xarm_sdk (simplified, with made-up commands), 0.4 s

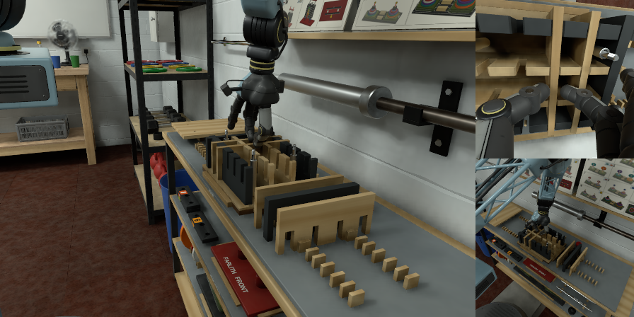R 637 -31 138, 3 18 -98, 10 98 18, 14, tips 0 -19 175, 30 98 175, 0 18 177, -30 96 176. Camera 180 -799 389, 44 83 -33, 89 -47 1
arm.set_servo_cartesian([637.2, -30.9, 137.5, 169.7, 0.4, 173.8])
arm.set_gripper_position(77)
arm.move_thumb(0.0, -19.1, 174.8)
arm.move_index(30.3, 98.5, 175.1)
arm.move_middle(0.0, 17.9, 177.1)
arm.move_ring(-30.3, 96.0, 175.5)

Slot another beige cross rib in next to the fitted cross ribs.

arm.set_servo_cartesian([630.8, -86.6, 184.8, 169.7, 0.4, 173.8])
arm.set_gripper_position(94)
arm.move_thumb(0.0, -21.3, 175.9)
arm.move_index(30.3, 123.4, 158.7)
arm.move_middle(0.0, 18.9, 178.1)
arm.move_ring(-30.3, 119.9, 160.8)
